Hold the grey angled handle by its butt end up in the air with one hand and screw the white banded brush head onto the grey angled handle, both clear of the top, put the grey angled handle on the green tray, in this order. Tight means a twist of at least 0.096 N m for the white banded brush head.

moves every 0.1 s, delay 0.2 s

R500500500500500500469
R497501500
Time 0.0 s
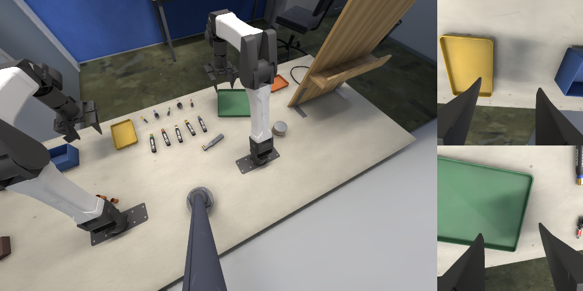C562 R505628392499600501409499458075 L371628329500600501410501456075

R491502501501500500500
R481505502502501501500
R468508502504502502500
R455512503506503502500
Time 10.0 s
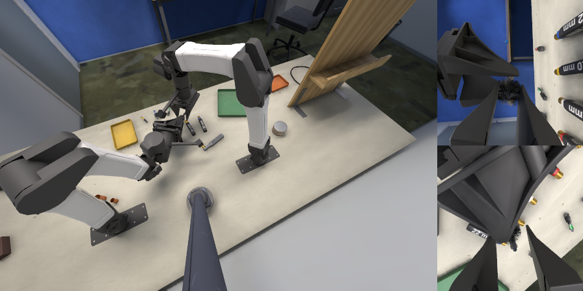C562 R457629351486599506405485527042 L457633354508516598484598486027

R511496527499499499500 L495497490498500501500
R516498533 L491494485496499500500
R521502532499499498500 L488496483491499499500
R526507524499502498500 L486499483485499497500
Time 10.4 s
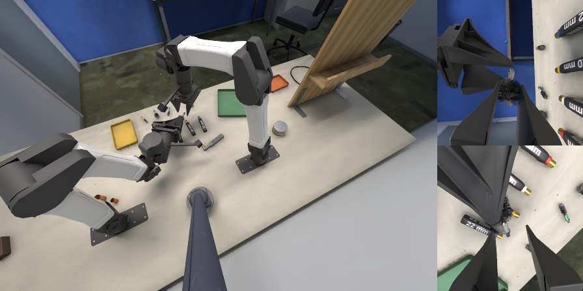C562 R459628360485599507406483530042 L457630352509515598484598487027

R531512509498506498500 L484503486479499495500
R537517492497511498500 L484508486473501494500
R542517479497515498500 L484511487468502494500
R545518470496520498500 L485514485465503493500
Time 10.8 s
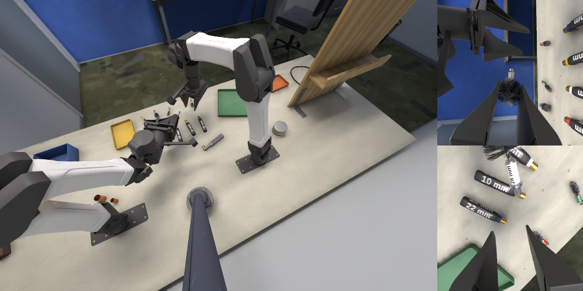C562 R468631364489599506407487535042 L452624349508522597489597479027

R546518466496523498500 L487516482463504493500
R545519464496525498500 L487518478463504492500
R543518465497526498500 L487517476463504492500
R539517468497525498500 L487515474463504491500
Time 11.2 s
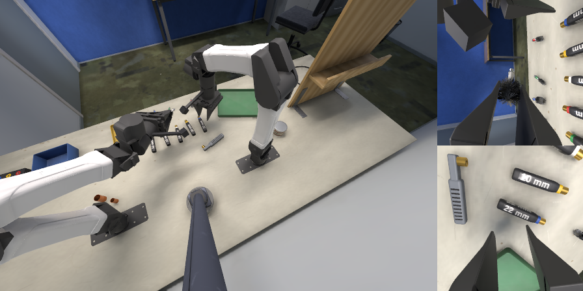C562 R484637353493600502414493551042 L447620349511543590496590457027

R533515474498522499500 L487511475464504490500
R525512481499518499500 L488509475465504490500
R516509489 L488507475465505489500
R507505495500508500500 L489505474465505489500
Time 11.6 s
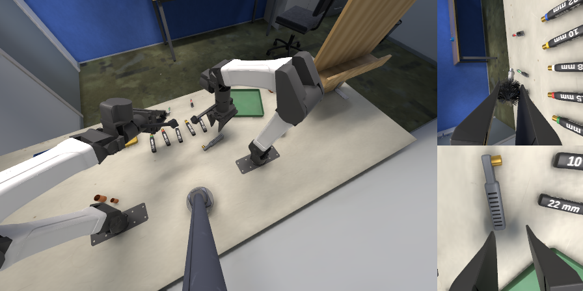C562 R496641343496600499426498567042 L441619347516564575502576435027

L489501473466505489500
L490499472466505489500
L491498472467505489500
R499500502 L491496472467505488500
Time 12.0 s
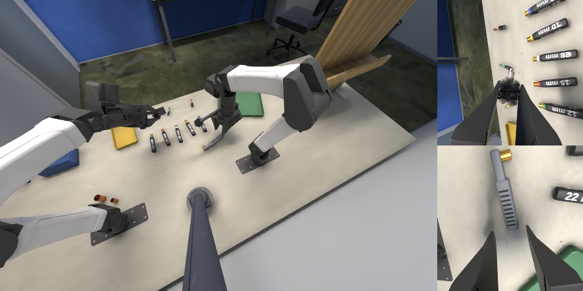C562 R498642342497600499430499571042 L436617346524579556507556418027

L491494472467505488500
L492492471468505488500
L492491472469505488500
L493491472471504489500
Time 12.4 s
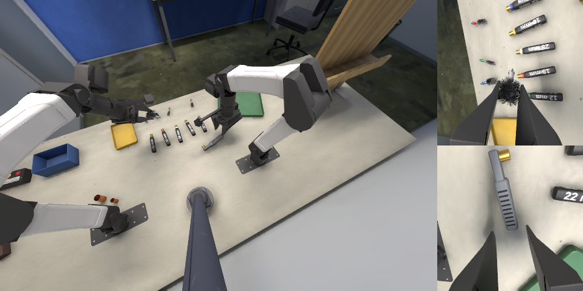C562 R498642342497600499430498571042 L432615343532588534510532406027

L495491474474504490500
L497492476479504492500
L500493480484503493500
hold
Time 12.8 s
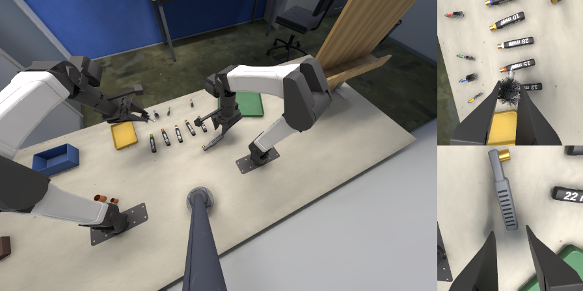C562 R498642342497600499430498571042 L428612340540591513510510401027

hold
hold
hold
R500504503501501500497
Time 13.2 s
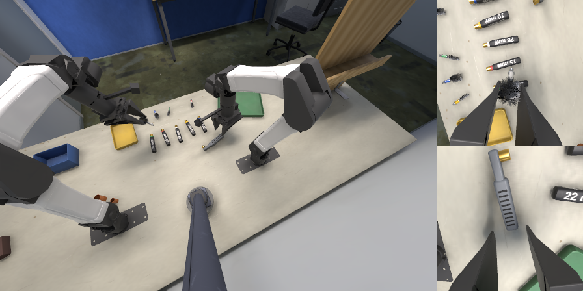C562 R498642342497600499430498572042 L428612336543590505509501400027

R501508505502500500500
R502516506 L501499499500501499500
R502523508503499501500
R500526508
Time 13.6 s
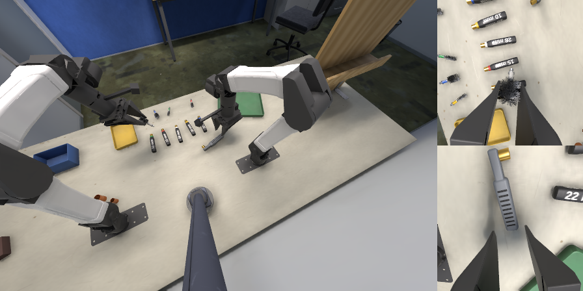C562 R498644342497600499431499572039 L428611336543590504509500400027

R497526508
R495521507
R495515506
hold
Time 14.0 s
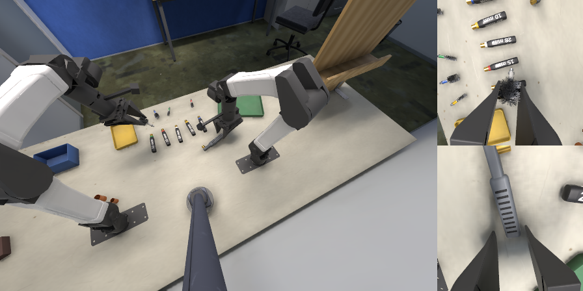C562 R500652342498600499430499572039 L428611336543590504509500400027

hold
R498502504
hold
R500502502
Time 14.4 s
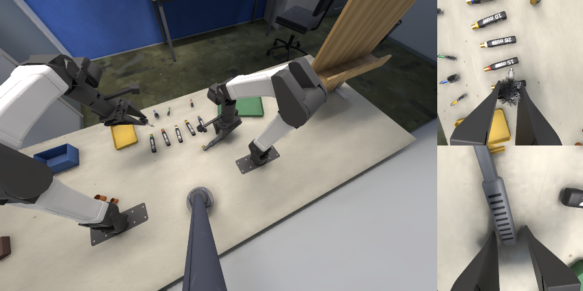C562 R499654343496600501430497572039 L428611336543590504509500400027

R501505499500498499500
R503507496499498498461
R503506496498498498500
R502504498499498498500
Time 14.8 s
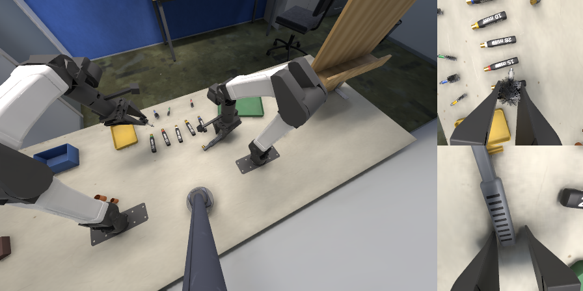C562 R499655343497600500430497571039 L428611336543590504509500400027

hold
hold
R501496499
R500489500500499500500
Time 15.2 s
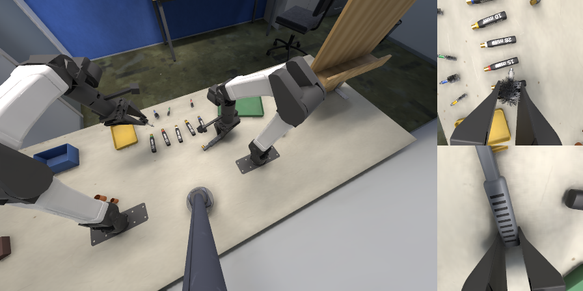C562 R499655342498600499429499571021 L428611336543590504509500400027

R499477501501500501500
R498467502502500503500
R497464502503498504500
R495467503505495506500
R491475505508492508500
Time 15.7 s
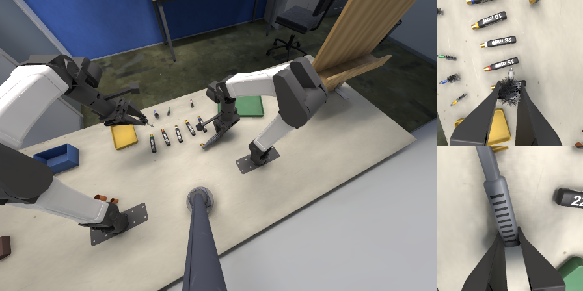C562 R497648344494600503430494571022 L428611336543590504509500400027

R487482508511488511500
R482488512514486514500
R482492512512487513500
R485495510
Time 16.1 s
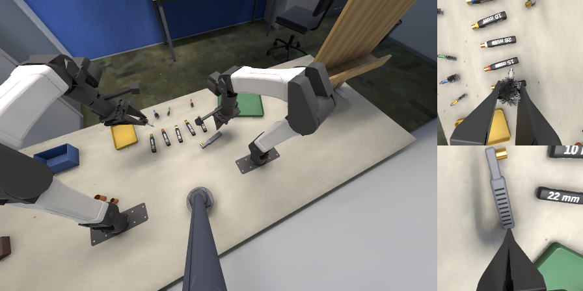C562 R495641346487599510427484566000 L428611336543590504509500400027

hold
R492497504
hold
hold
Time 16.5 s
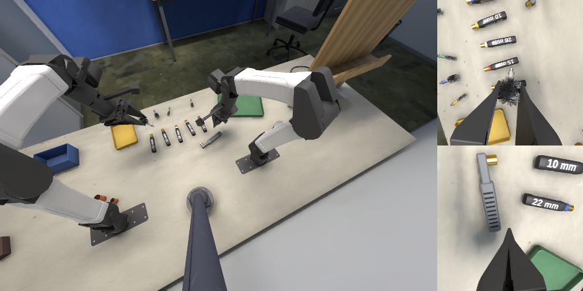C562 R492640348477596516423472558000 L428611336543590504509500400027

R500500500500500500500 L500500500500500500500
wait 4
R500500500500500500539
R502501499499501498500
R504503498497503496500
